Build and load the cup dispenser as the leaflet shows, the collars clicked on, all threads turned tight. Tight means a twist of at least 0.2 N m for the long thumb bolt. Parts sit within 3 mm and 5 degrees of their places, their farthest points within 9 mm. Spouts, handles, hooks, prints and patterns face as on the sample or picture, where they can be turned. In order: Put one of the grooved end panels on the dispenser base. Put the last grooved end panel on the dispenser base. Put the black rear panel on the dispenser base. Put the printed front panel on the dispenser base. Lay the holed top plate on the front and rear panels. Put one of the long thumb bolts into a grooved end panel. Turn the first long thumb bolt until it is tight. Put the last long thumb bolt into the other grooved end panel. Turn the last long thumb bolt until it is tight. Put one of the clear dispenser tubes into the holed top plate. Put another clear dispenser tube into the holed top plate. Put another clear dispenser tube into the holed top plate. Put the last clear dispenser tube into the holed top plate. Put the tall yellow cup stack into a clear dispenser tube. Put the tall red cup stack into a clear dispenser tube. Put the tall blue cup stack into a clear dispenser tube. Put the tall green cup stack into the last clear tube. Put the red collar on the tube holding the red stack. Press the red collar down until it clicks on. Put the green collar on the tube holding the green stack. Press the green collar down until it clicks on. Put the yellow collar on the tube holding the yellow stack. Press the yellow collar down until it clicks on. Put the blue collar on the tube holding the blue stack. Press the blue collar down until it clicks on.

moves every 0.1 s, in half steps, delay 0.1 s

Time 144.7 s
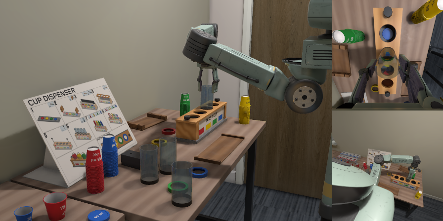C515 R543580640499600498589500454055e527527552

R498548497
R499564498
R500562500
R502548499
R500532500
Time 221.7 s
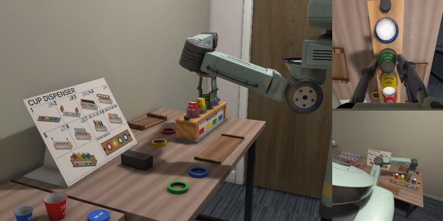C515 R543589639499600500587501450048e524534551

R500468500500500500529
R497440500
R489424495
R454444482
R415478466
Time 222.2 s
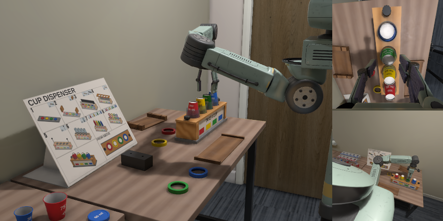C515 R541576638499600500586501450067e526528549

R390508454499500498500
R390520454
R394526456
R394536457
R407560461
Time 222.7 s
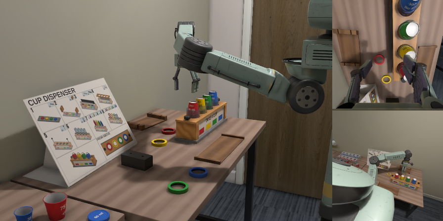C515 R513580627500600500586500450077e522534537

R429584470
R458602484
R482608493
R497594500
R500576500
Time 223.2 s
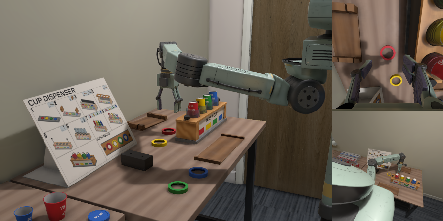C515 R500603621500600499586500450077e518547533

R502552499
R502532499
hold
R500502500
hold
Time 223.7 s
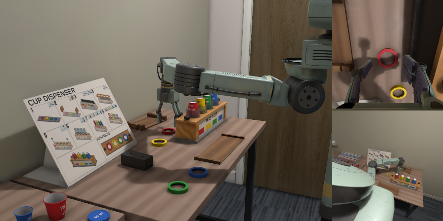C515 R500613621500600500586500450077e518551533

R500500500
R501502502
R501510502502500499500
R500518500
R499528498
R500532500
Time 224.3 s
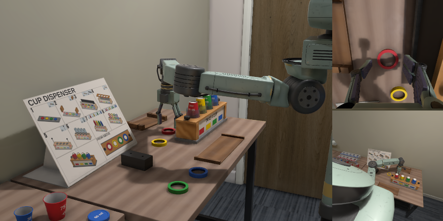C515 R500616621500600500586500450077e517552532

R500528500
R500518500502500499473
R502510499
hold
hold
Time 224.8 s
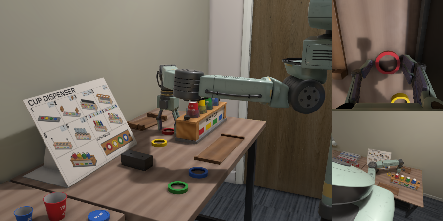C515 R500621621501600501586500450070e517555532

hold
hold
hold
hold
hold
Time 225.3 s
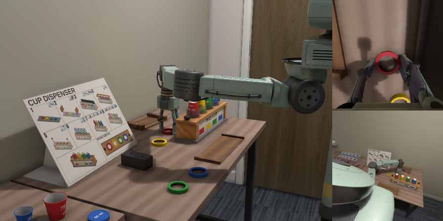C515 R500621621501600501586500450060e517555532

hold
R500484500
R500462500
R500428500
R498400501
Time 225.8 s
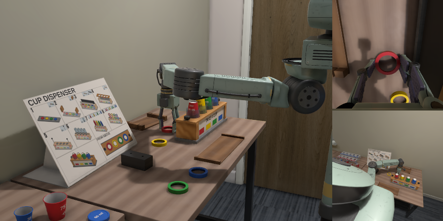C515 R500616621501600501586500450060e518551532

R500382500
R504376499497500500500
R514378492496500501500
R531390482495500504500
R564430463494500505500
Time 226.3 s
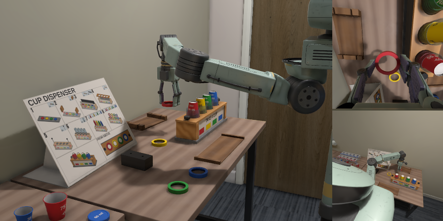C515 R502584620500600500586500450060e521535532

R591464445489500505500
R596486442486500505500
R583494451488500504500
R556508469
R531520482494498499500
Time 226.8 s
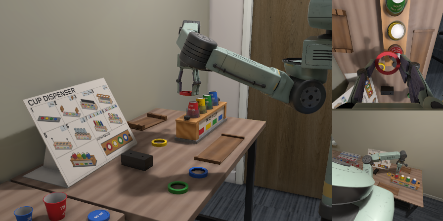C515 R523576608494599491586501449060e525527523

R511522492
R503518498
R500510500
hold
R500502500
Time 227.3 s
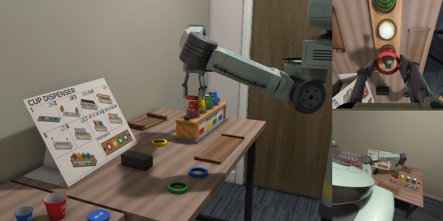C515 R526580606495599489587499450060e524528523

hold
hold
hold
R499518498
R499534498
R500538500
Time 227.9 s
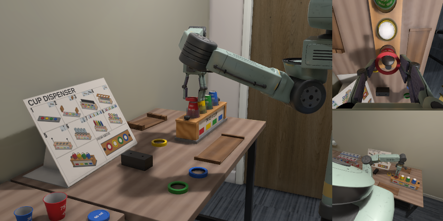C515 R526584606495599489587499450060e524529522

R502530503
R502524503501502502500
R500516500
R498508494
R496504491
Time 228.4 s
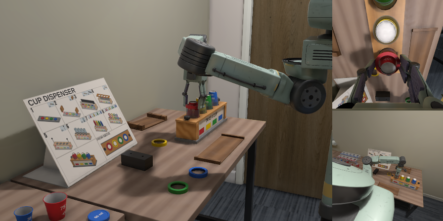C515 R526590606494599490586500450060e523532522

R496502495502500499500
R499504498503500498500
R499506498506500495500
R500506500511500495500
R500506500512500493500
